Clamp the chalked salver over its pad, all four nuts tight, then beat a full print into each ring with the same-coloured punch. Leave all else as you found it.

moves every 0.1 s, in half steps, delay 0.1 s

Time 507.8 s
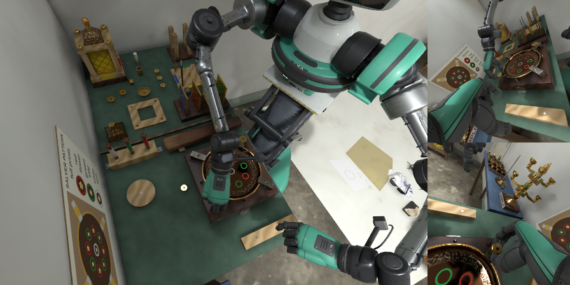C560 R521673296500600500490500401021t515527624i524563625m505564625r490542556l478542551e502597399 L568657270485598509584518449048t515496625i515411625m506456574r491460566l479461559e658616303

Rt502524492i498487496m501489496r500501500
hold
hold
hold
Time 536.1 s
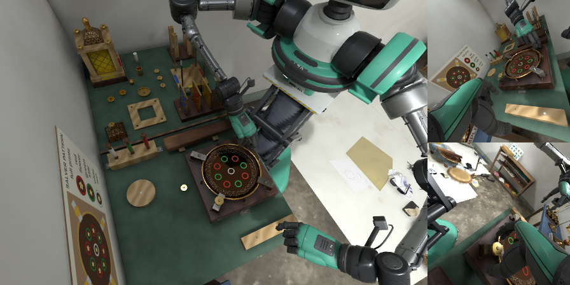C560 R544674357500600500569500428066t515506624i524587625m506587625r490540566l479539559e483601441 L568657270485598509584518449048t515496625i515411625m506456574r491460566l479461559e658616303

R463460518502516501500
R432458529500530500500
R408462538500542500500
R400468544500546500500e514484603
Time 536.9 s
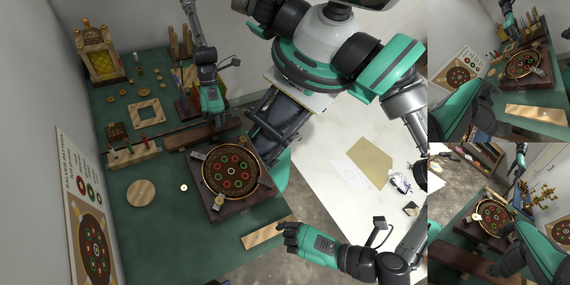C560 R516661368500600500532500405066t515506624i524587625m506587625r490540566l479539560e486597471 L568657270485598509584518449048t515496625i515411625m506456574r491460566l479461559e658617303

R395490546500548500500
R393496546500548500500
R391500545502548501500
R393500546502548501500
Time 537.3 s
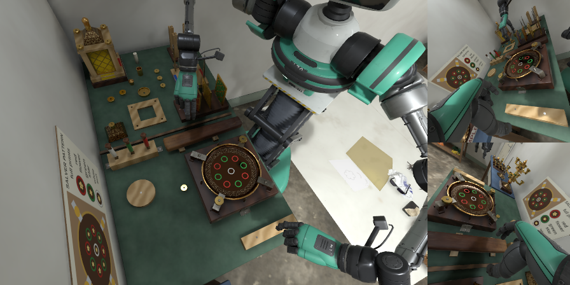C560 R491658378501600499494499400066t515506624i524587625m506587625r490540566l479539560e493599486 L568657270485598509584518449048t515496625i515411625m506456574r491460566l479461559e658617303

R393500546501548503500
R394500544501550503500
R394500544501550503500
R393500546500548500500
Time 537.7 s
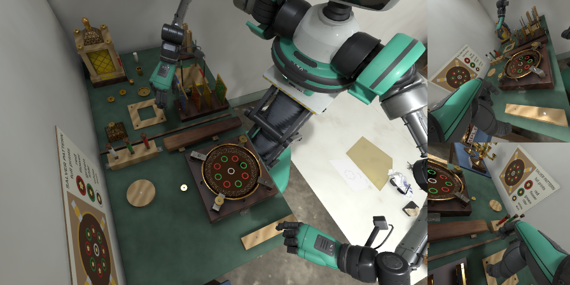C560 R469659387500600500460500408066t515506624i524587625m506587625r490540566l479539560e497601492 L568657270485598509584518449048t515496625i515411625m506456574r491460566l479461559e658617303

R393500546500548500500
R393500546501548503500
R394500544501550503500
R396502545501548503500e486492485
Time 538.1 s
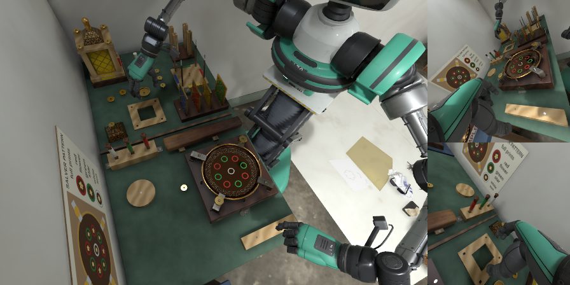C560 R447659397500600500431500427066t515506624i524587625m506587625r490540566l479539560e498601492 L568657270485598509584518449048t515496625i515411625m506456574r491460566l479461559e658617303

R398514543501548503500e482490477
R401528542501546503500e479492468
R408552538502542501500
R414566534500538500500
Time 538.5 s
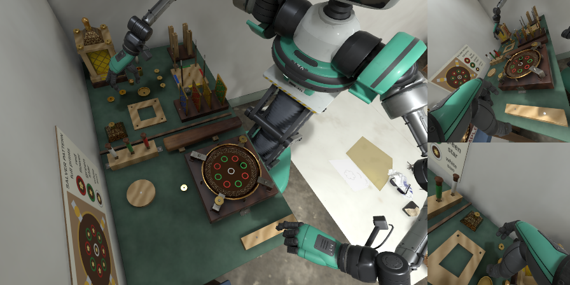C560 R428661404500600500413500451066t515506624i524587625m506587625r490540566l479539560e494599488 L568657270485598509584518449048t515496625i515411625m506456574r491460566l479461559e658616303

R421578532499536502500
R423580532501536503500
R427578531501534503500
R433570527501530503500e475518433
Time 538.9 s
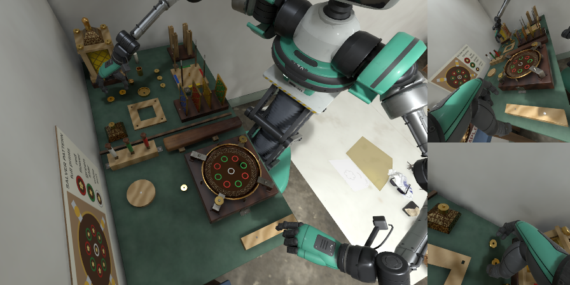C560 R409678412501600500402501479066t515506624i524587625m506587625r490540566l479539560e489601478 L568657270485598509584518449048t515496625i515411625m506456574r491460566l479461559e658616303

R452554520501522503500
R467534511499514502500
R486516504499508502500
hold
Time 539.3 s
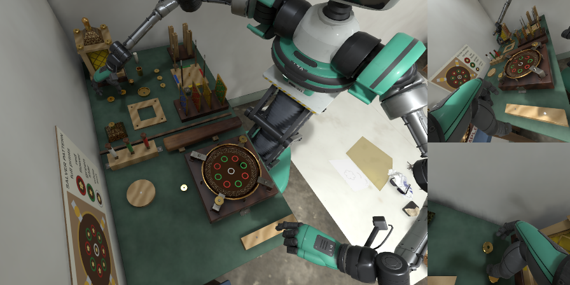C560 R399688416501600500400501493066t515506624i524587625m506587625r490540566l479539560e485605467 L568657270485598509584518449048t515496625i515411625m506456574r491460566l479461559e658616303

hold
hold
R499512489500498500500t500504500i500497500m500497500
R497524482t500509500i500491500m500491500
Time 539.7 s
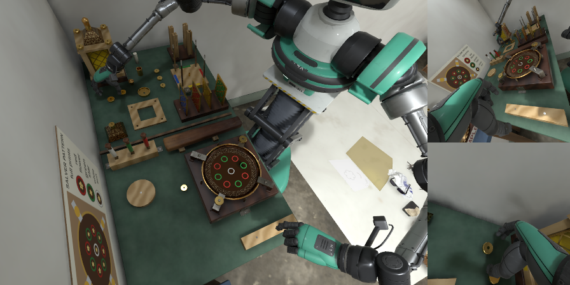C560 R399688416500600500400500494066t515506624i524587625m506587625r490540566l479539560e485605466 L568657270485598509584518449048t515496625i515411625m506456574r491460566l479461559e658616303

R497532482502498501500t500512500i500488500m500488500
R497530491t500512500i500488500m500488500
R499524496t500510500i500488500m500488500
R501516498t500509500i500487500m500488500
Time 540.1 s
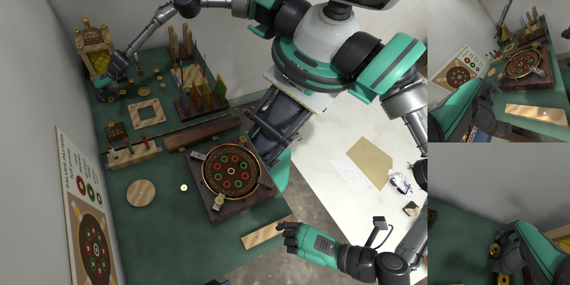C560 R399694412500600501400500492041t515518624i524574626m506574625r490540566l479539560e484608461 L568657270485598509584518449048t515496625i515411625m506456574r491460566l479461559e658616303

Rt500509500i500488500m500488500
Rt500510500i500494500m500495500
Rt500502500i499499500m500500499
Rt501509497i499496498m500496498r500500498l500500499
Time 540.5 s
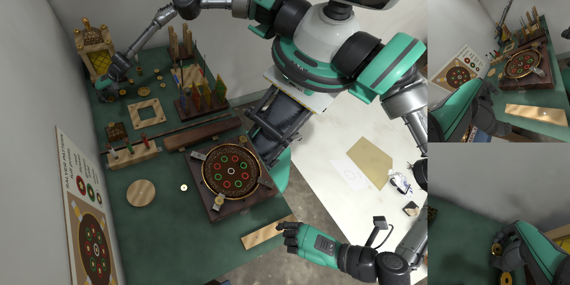C560 R399696412500600500400500493025t515525625i524564626m506565626r490540566l479539560e484609460 L568657270485598509584518449048t515496625i515411625m506456574r491460566l479461559e658616303

Rt502518494i498490496m500491496r500500497l500500497
Rt503524491i498487495m499487495l501500497
Rt502516496i499491498m500492497r500500497
Rt501515496i499492498r500500497l501501497
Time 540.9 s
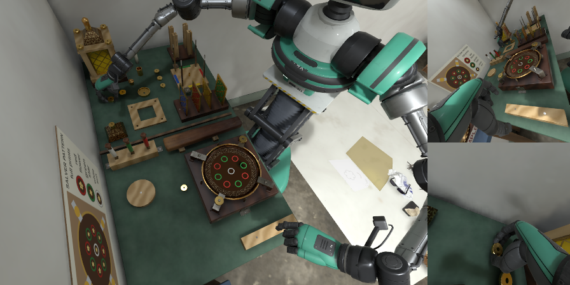C560 R399696412500600500400500492022t515527624i524563625m506565625r490540563l479539557e484609460 L568657270485598509584518449048t515496625i515411625m506456574r491460566l479461559e658616303

Rt501514496m500492497
Rr500500497
Rr500500497l500500498
hold
Ri498493498r500501497l500500498
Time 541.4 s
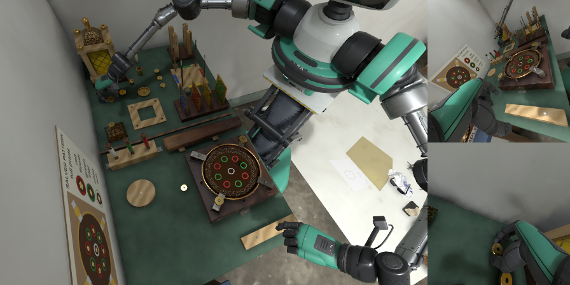C560 R399696412500600500400500493022t515527624i524563625m506565625r490540560l479540554e484609460 L568657270485598509584518449048t515496625i515411625m506456574r491460566l479461559e658616303

hold
hold
R500484500r499501499l500501499
R505466497
R526448483500496500500
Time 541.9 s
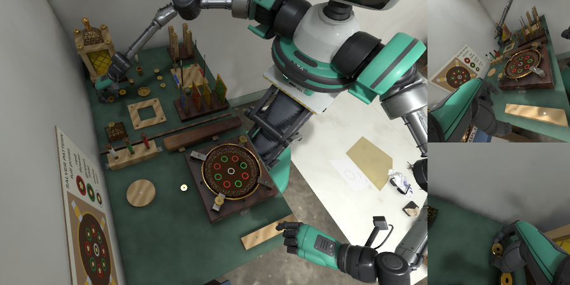C560 R399695412500600501400500492023t515527624i523563625m506565625r490541557l479540552e484609461 L568657270485598509584518449048t515496625i515411625m506456574r491460566l479461559e658616303

R554442469500492500500t500515496r500501499l500501499
R575440455500490500500t500518495i499491497m500491496e512466548
R586442448501490498500t501520494i499490497m500490496r500502499e509472537
R589446444501490498500t502522493i499489496m500488495e509480530
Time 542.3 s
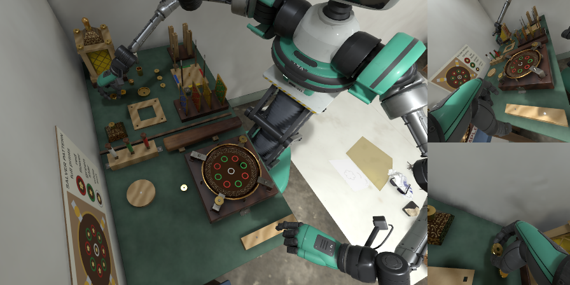C560 R406686408499600500401499489022t515527624i523563625m506565625r490542556l478541551e486603469 L568657270485598509584518449048t515496625i515411625m506456574r491460566l479461559e658616303

R589448444501490498500r500501500e509482524
R589448444499488497500t502524492i498488496m499486495
R590448442499488497500
R593460444501488498500
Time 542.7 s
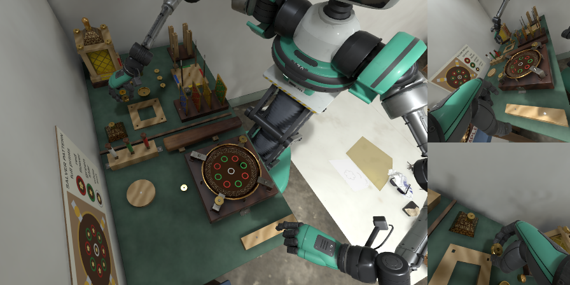C560 R426673396499600500402499481022t515527624i524562625m506564625r490543556l478542551e488599474 L568657270485598509584518449048t515496625i515411625m506456574r491460566l479461559e658616303

R595466438500488500500
R598480437500488500500
R598490437501488498500e489490469
R599498439501488498500e487488462
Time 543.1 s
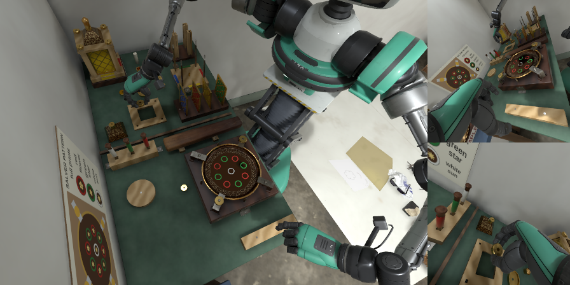C560 R446666384499600500404499473021t515527624i524561625m506564625r490543556l478542551e487598473 L568657270485598509584518449048t515496625i515411625m506456574r491460566l479461559e658616303

R600498437501486498500e486490451
R600500437501486498500e487496450
R598498437500488500500e487496441
R599500439500488500500t502521494i498491498m500488495e488496431
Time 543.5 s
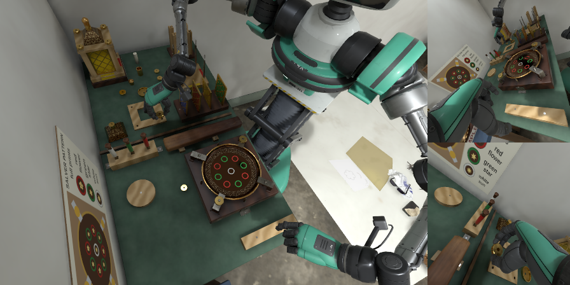C560 R466666371500600500407500464021t515527624i524561625m506564625r490543556l478542551e485596464 L568657270485598509584518449048t515496625i515411625m506456574r491460566l479461559e658616303

R600500437500488500500t502523493i498490497m500487494e491496424
R598500437501486498500t502524492i498489497m500486494e494498425
R598498437499486497500e501498418
R599498439498488499500e504498413
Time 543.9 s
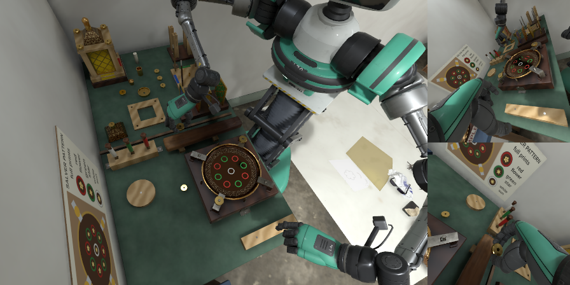C560 R487666359500600500410500456021t515527624i524561625m506564625r490543556l478542551e483596449 L568657270485598509584518449048t515496625i515411625m506456574r491460566l479461559e658616303

R601500440500488500500e510502409
R600498437500488500500t502522493i498491496m500488494e517504407
R598498437500488500500t502525492i497489496m500486494e523504407
R599500439501488498500t502522493i498491497m500488495e529506408
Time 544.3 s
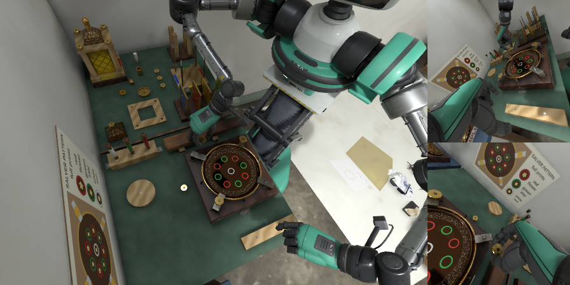C560 R505666348500600500414500449021t515527624i525561625m506564625r490543556l478542551e485596430 L568657270485598509584518449048t515496625i515411625m506456574r491460566l479461559e658616303

R599498439499486497500t502525492i497490497m499486495e537506411
R599498439498486499500m499486494e545508411
R599500439498488499500t502521494i498491497m499488495e551510413
R599500439500488500500t502517495i499492497m500490495e556512417
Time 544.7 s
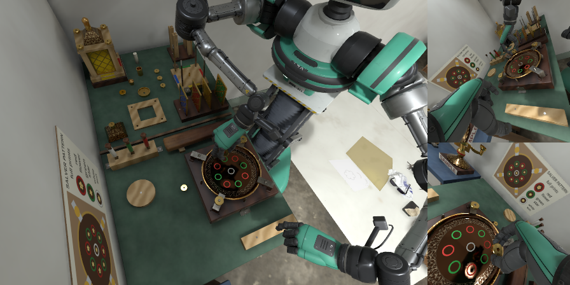C560 R528666334500600500419500441021t515527624i524562625m506564625r490543556l478542551e493597412 L568657270485598509584518449048t515496625i515411625m506456574r491460566l479461559e658616303

R599502439500488500500t502518495m499489495e560512423
R597500440498488499500e565510428
R588500446498488499500t502521493i498491497m499488495
R567500460500490500500t502524493i498490497m500487495e546522460
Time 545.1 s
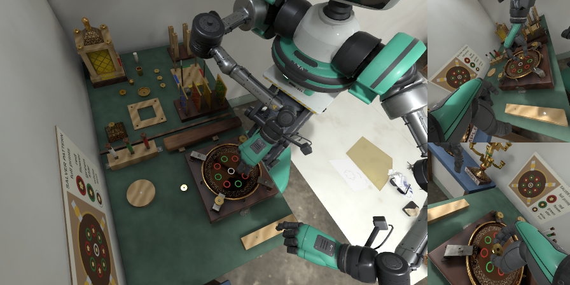C560 R546666323500600500424500435022t515526624i524562625m506564625r490543556l478542551e505599395 L568657270485598509584518449048t515496625i515411625m506456574r491460566l479461559e658616303

R544500474t502525492i498489497e531530476
R519500487498498499500t501521493i498491497m500488495e513524492
R506500495t501517496i498492498m500490496
Rt501518495i498492497m500489495
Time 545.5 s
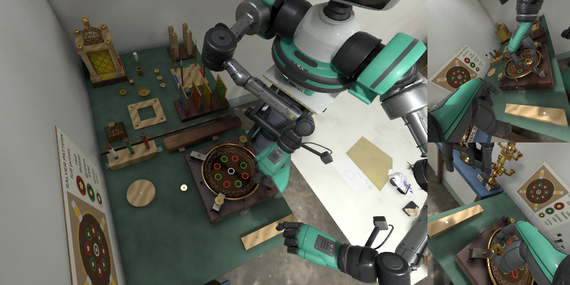C560 R559667316500600500428500431021t515527624i524562625m506564625r490543556l478542551e513604389 L568657270485598509584518449048t515496625i515411625m506456574r491460566l479461559e658616303

Rt501521494i498491497m500488495
Rt502525492i498489496m500486494
R506502500
R511504499e508518496
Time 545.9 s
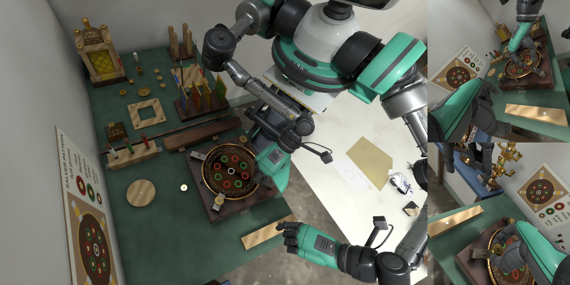C560 R559667315500600500428500431022t515526624i524562625m506564625r490543556l478542551e513604389 L568657270485598509584518449048t515496625i515411625m506456574r491460566l479461559e658616303

R515508499e513526493
R518508497e513526493
R518508497e515522492
R515508499e512524495
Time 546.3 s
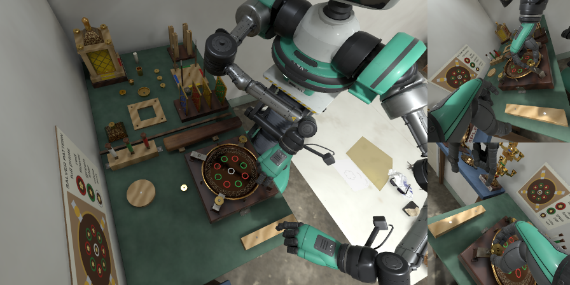C560 R561668315500600500428500431021t515526624i524561625m507564625r490543556l478542551e515608388 L568657270485598509584518449048t515496625i515411625m506456574r491460566l479461559e658616303

R509506499e509522499
R504508501e504522501
hold
R500502500
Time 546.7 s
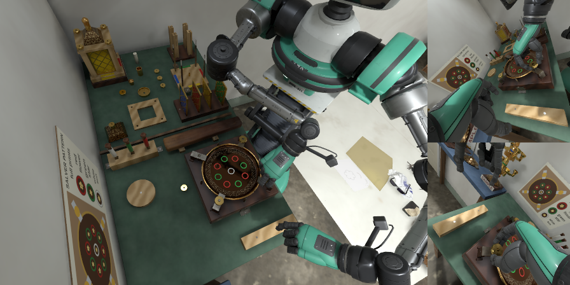C560 R563669315500600500428500431021t515526624i524561625m507564625r490543556l478542551e516613388 L568657270485598509584518449048t515496625i515411625m506456574r491460566l479461559e658616303

hold
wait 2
R499500502
R499502502
R500504500
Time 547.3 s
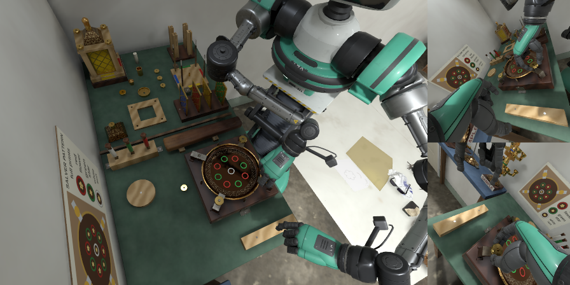C560 R563670315500600500428500431021t515526624i524561625m507564625r490543556l478542551e516613388 L568657270485598509584518449048t515496625i515411625m506456574r491460566l479461559e658616303

R500504500
hold
hold
hold
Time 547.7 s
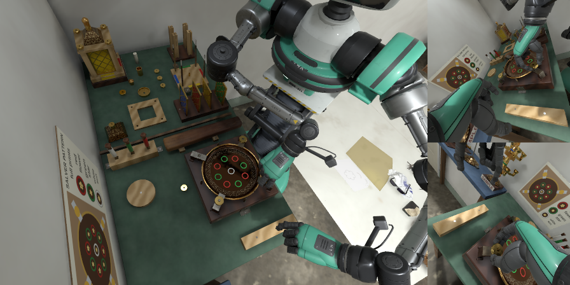C560 R563671315500600499428500431021t515526624i524561625m507564625r490543556l478542551e516614388 L568657270485598509584518449048t515496625i515411625m506456574r491460566l479461559e658616303

hold
R499500502
hold
R502498501
R501496498
hold
